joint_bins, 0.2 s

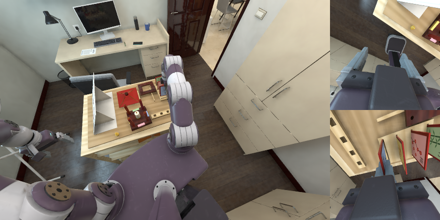R joints 30 58 18 60 0 44 -96, 502 -447 168, 0 1 -100, 91 -42 0, 7. L joints 17 11 15 110 0 44 -17, 392 290 365, 0 0 -100, 0 -100 0, 94. Torso joints 903. Base. Head -38 60. Camera -4 -43 912, 39 -31 -87, -61 -79 0

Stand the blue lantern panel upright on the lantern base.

122 102 134 150 130 126 160 0 128 128 128 128 128 128 128 255 128 128 128 128 128 128
